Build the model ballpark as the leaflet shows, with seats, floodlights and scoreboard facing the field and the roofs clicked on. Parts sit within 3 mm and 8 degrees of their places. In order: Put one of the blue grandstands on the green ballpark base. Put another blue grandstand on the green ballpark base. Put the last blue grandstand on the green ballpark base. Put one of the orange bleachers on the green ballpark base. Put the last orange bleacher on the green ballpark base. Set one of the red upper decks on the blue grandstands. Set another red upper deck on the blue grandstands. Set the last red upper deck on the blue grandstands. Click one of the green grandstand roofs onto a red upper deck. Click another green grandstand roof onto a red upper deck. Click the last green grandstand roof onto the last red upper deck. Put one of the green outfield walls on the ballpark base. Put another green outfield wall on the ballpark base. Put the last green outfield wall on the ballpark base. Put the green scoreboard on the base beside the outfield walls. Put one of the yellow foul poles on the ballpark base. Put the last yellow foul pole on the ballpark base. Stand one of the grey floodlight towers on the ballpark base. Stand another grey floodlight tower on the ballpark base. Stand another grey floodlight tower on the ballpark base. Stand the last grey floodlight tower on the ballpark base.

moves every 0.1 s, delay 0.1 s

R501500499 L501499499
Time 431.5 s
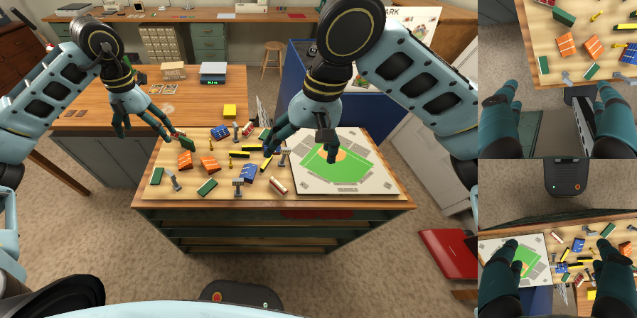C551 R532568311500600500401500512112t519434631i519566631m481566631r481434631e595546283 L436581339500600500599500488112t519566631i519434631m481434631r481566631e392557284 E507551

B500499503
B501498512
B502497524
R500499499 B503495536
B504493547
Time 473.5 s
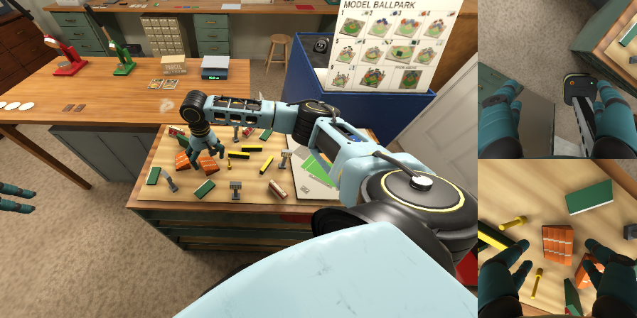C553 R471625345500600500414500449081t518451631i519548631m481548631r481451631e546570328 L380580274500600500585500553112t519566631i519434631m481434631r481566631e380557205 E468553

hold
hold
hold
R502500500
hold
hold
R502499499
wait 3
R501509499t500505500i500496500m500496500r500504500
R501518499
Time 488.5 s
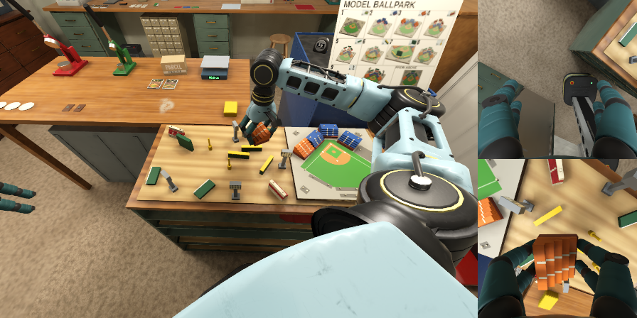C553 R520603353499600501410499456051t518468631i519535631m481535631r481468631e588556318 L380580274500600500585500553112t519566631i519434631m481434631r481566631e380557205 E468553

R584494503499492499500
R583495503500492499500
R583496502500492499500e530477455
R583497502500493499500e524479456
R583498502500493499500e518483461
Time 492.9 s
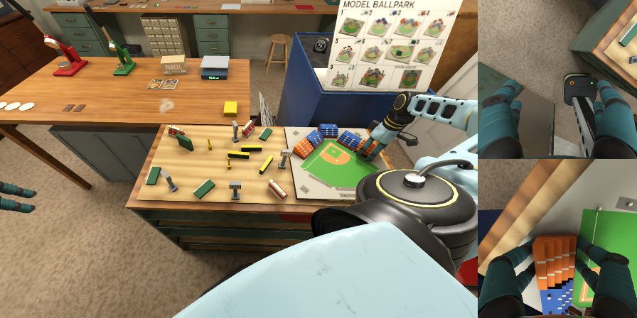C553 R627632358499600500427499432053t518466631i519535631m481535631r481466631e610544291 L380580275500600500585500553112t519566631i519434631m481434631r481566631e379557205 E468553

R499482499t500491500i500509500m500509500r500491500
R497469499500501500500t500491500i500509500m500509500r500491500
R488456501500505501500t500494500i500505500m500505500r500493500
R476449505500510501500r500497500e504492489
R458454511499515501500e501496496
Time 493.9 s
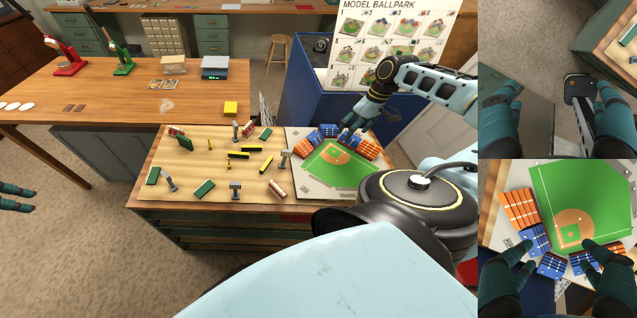C553 R601610366498600499410497457071t518457631i519544631m481544631r481457631e610542290 L380580275500600500585500553112t519566631i519434631m481434631r481566631e379557205 E468553

R425499519499527503500
R425499519499528503500
R425500519500528503500
R425501520500528503500
R425501520501528503500
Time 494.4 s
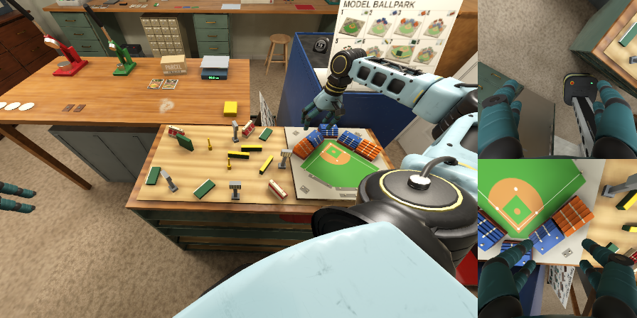C553 R567610376494600500400494499071t518457631i519544631m481544631r481457631e601549306 L380580275500600500585500553112t519566631i519434631m481434631r481566631e379557205 E468553

R425501520501528503500
R425502519501527503500
R425503519501525503500
R425504519501523503500e452511532
R426506520502521502500e447509530
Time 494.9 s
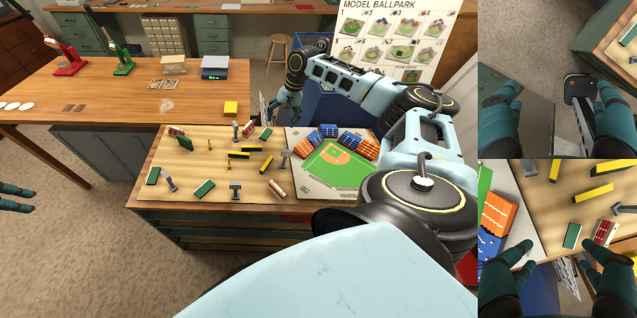C553 R539611384491600503406491533071t518457631i519544631m481544631r481457631e589555317 L380580274500600500585500553112t519566631i519434631m481434631r481566631e379557205 E468553

R430509518502518501500e446509525
R438513516502515501500
R455519511502511501500
R473523507
R489519503501503501500
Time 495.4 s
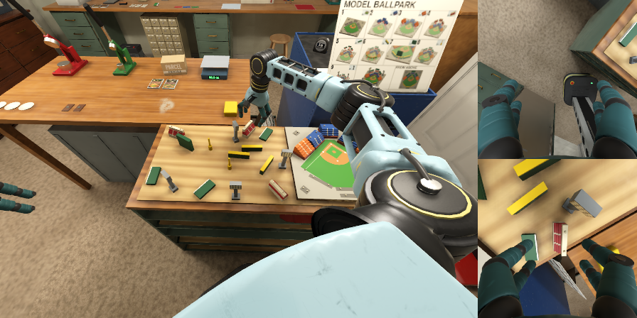C553 R513617391490599506416489554071t518457631i519544631m481544631r481457631e568559327 L380580274500600500585500553112t519566631i519434631m481434631r481566631e380557205 E468553

hold
hold
R501501499
hold
hold
hold
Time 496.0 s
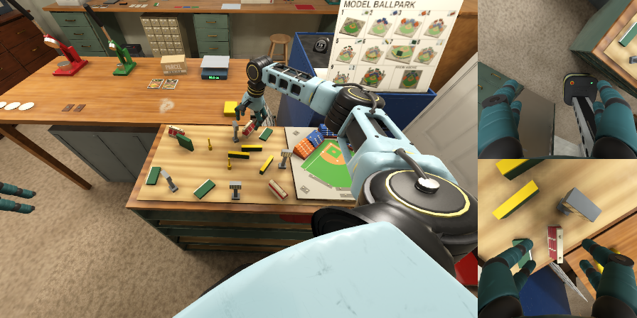C553 R511621391490599506417488555071t518457631i519544631m481544631r481457631e565561328 L380580274500600500585500553112t519566631i519434631m481434631r481566631e380557205 E468553

hold
R502499499
hold
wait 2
R500511499t500505500i500495500m500495500r500504500
R500523499
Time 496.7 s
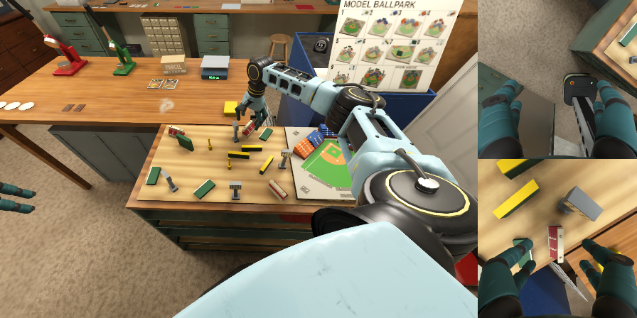C553 R512621391490599506417488555070t518457631i519544631m481544631r481457631e565561328 L380580274500600500585500553112t519566631i519434631m481434631r481566631e380557205 E468553

R500531499t500505500i500495500m500495500r500504500
R501531499t500505500i500495500m500495500r500505500
R501525499t500505500i500495500m500495500r500505500
R501519498t500505500i500495500m500495500r500505500
R501511498t500505500i500495500m500495500r500505500
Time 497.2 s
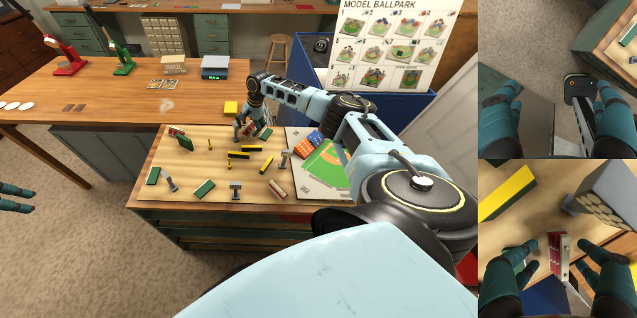C553 R512632391490599506417488555055t518465631i519536631m481536631r481463631e563565327 L380580274500600500585500553112t519566631i519434631m481434631r481566631e380557204 E468553

Rt500505500i500495500m500495500r500505500
R500501499t500505500i500495500m500495500r500505500
Rt500505500i500495500m500495500r500505500
Rt500505500i500495500m500495500r500505500
Rt500505500i500495500m500495500r500505500
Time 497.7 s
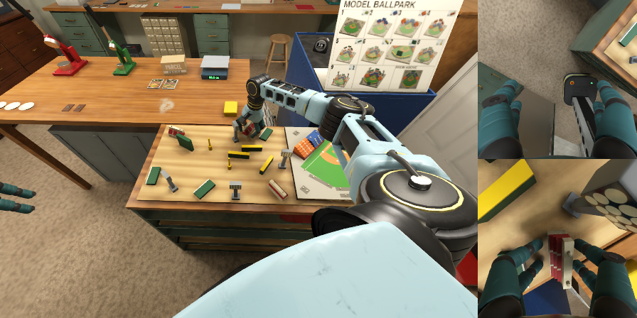C553 R512635391490599506417488555041t518472631i519530631m481530631r481470631e563567327 L380580274500600500585500553112t519566631i519434631m481434631r481566631e380557205 E468553

Rt500505500i500495500m500495500r500506500
Rt500505500i500495500m500495500r500506500
Rt500505500i500494500m500495500r500506500
Rt500505500i500494500m500495500r500506500
Rt500505500i500494500m500495500r500506500
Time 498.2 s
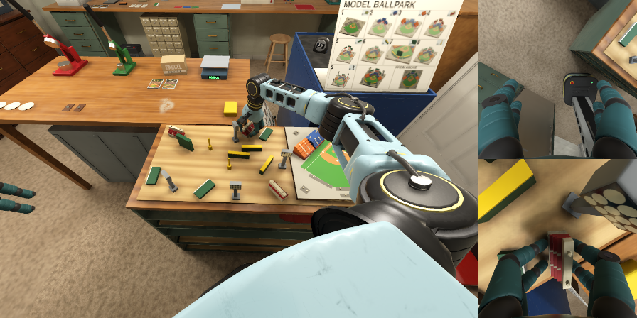C553 R512634391490599506417488555027t518480631i519523631m481523631r481478631e563567327 L380580274500600500585500553112t519566631i519434631m481434631r481566631e380557205 E468553

Rt500499500i500499500m500494500r500506500
Rt500503499i500494498m500495498r500505498
Rt500510496i500484494m500485494r500515494
Rt500517493i500475489m500476489r500524489
Rt500518493i500473489m500474489r500526488
Ri500474489m500475489
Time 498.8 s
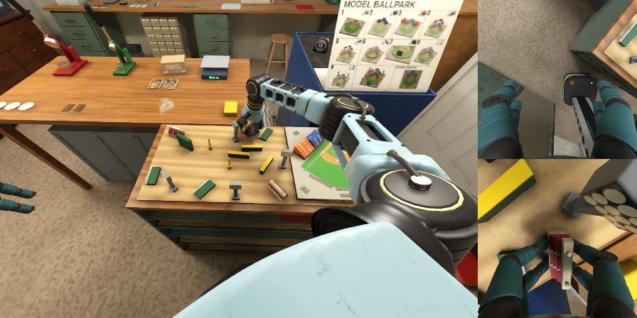C553 R512635391490599506417488555023t518481631i519520631m481520631r481481631e563567327 L380580274500600500585500553112t519566631i519434631m481434631r481566631e380557205 E468553

hold
R501492499
R503479499500502500500
R512466499501506500500
R526457498500511500500
R542457497500515500500
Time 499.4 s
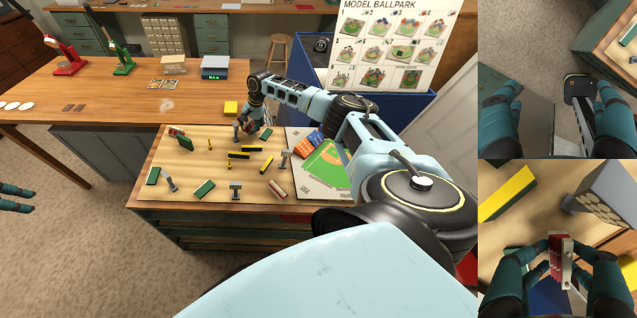C553 R513629391490599507418488557022t518482630i519520631m481520631r481481631e565565327 L380580274500600500585500553112t519566631i519434631m481434631r481566631e380557204 E468553

R557463497500519500500
R567472497500523500500e543482484
R573481497499526500500
R576488497499527500500
R576493496499528500500
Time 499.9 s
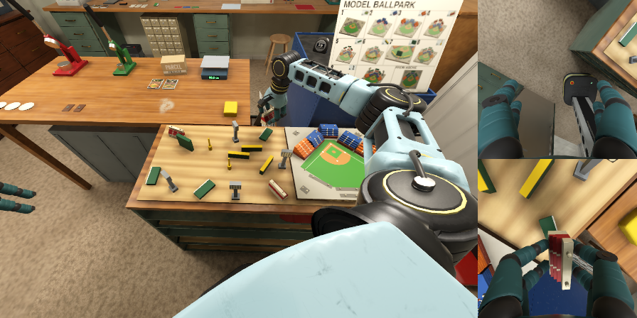C553 R535616391492599510437487577022t518482630i519520631m481520631r481481631e582558321 L380580274500600500585500553112t519566631i519434631m481434631r481566631e380557205 E468553

R576496496500528499500
R576498496500528499500
R576499496500527499500
R576500496500526500500
R572501496500523500500
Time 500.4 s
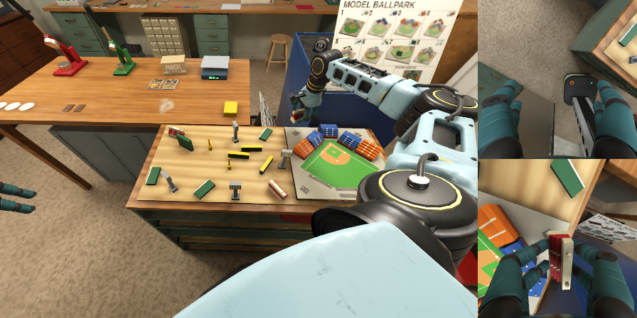C553 R566614390497599512472488595022t518482630i519520631m481520631r481481631e595553312 L380580274500600500585500553112t519566631i519434631m481434631r481566631e379557205 E468553

R567503497500519500500
R557504497500515499500
R545507497500511499500
R530506498500507499500
R517504498
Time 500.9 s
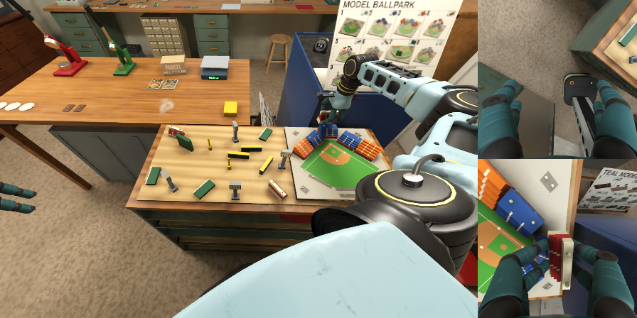C553 R593616389499599512498488599022t518482630i519520631m481520631r481481631e600551307 L380580275500600500585500553112t519566631i519434631m481434631r481566631e379557205 E468553

hold
hold
hold
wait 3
R499499498
R498499498
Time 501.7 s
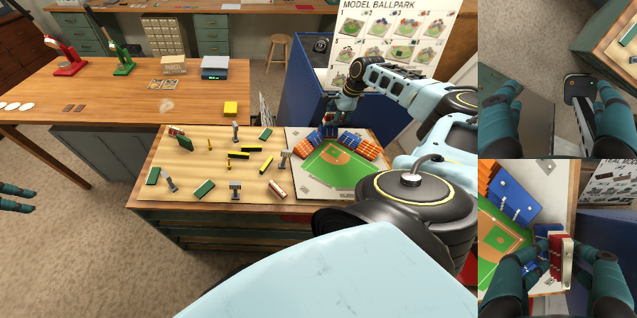C553 R597618389501599512501488599022t518482630i519520631m481520631r481481631e600551307 L380580275500600500585500553112t519566631i519434631m481434631r481566631e379557205 E468553

hold
hold
hold
R500503500499501500500
R499507500498501501500
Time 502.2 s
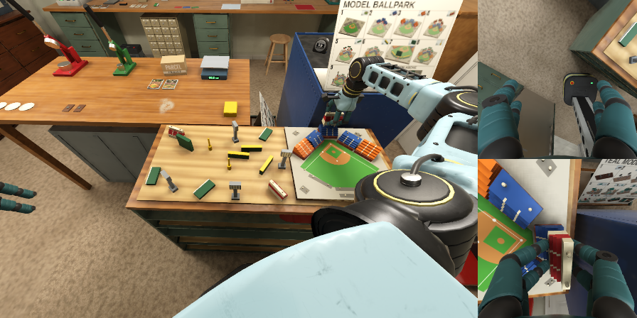C553 R597618389501599512501488599022t518482630i519520631m481520631r481481631e600551307 L380580275500600500585500553112t519566631i519434631m481434631r481566631e379557205 E468553

R499509500
R499508499
R500508499
R500507498
R500505498
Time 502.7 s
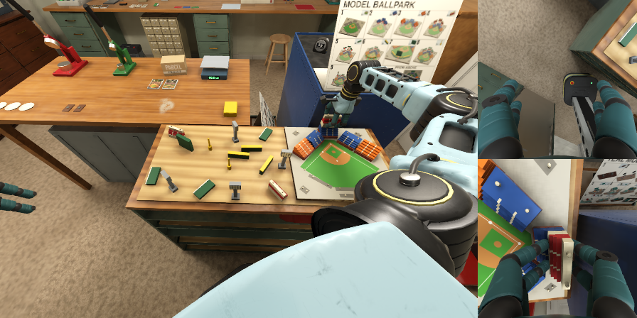C553 R597621389500600510502490599022t518482630i519520631m481520631r481481631e599552308 L380580275500600500585500553112t519566631i519434631m481434631r481566631e379557205 E468553

hold
R500500499
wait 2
R500499499t500508497i500487496m500487496r500514495
R500498499t500501500i500501500m500501500r500501500
R500497499t500498500i500502500m500502500r500498500
R500493499t500496500i500504500m500504500r500496500
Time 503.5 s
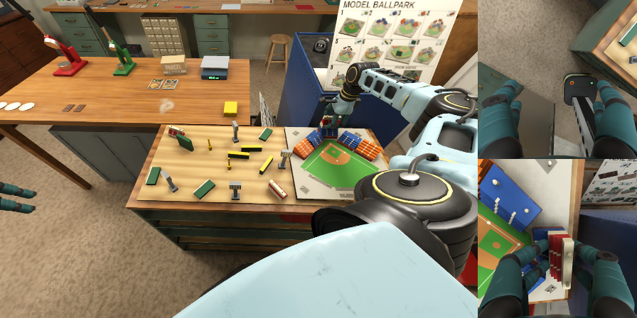C553 R597622389500600510502490599025t518481631i519522631m481521631r481481631e598553308 L380580275500600500585500553112t519566631i519434631m481434631r481566631e379557205 E468553

R499482499500497500500t500489500i500509500m500510500r500488500
R497468499499493500500t500484500i500514500m500514500r500484500
R491454494499484500500t500488500i500510500m500510500r500488500
R483445487499476501500t500494500r500494500
R472450474498468501500
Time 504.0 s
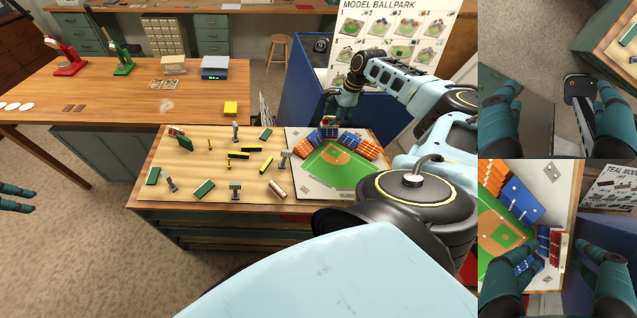C553 R595612389499600509491491599052t518466631i519534631m481534631r481466631e599551307 L380580275500600500585500553112t519566631i519434631m481434631r481566631e379557205 E468553

R462461463498462501500
R455476454497457501500
R451488449496454501500e514491480
R450496447495453501500e511495482
R451500447495452501500
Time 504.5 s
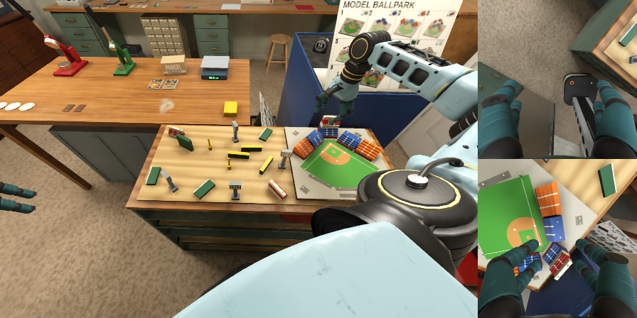C553 R579599373495600505439493579053t518465631i519534631m481534631r481466631e606544299 L380580275500600500585500553112t519566631i519434631m481434631r481566631e379557205 E468553

R452502446495451501500
R453503445495451500500
R453504444496451500500
R454506443496452499500
R454509442496453499500
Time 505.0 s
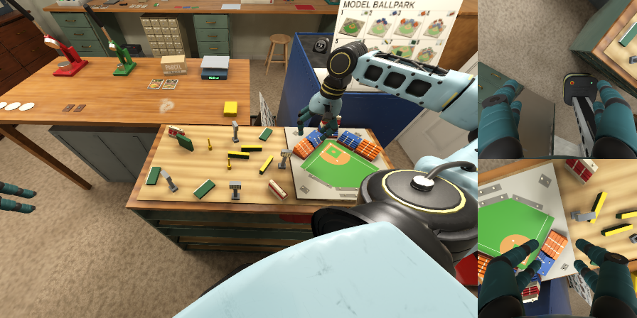C553 R559600351496600496403497522053t518465631i519534631m481534631r481466631e609543294 L380580275500600500585500553112t519566631i519434631m481434631r481566631e379557205 E468553

R454512441496455499500
R454516440497457499500
R456522441497460499500
R461530447498465499500
R469537455498471499500
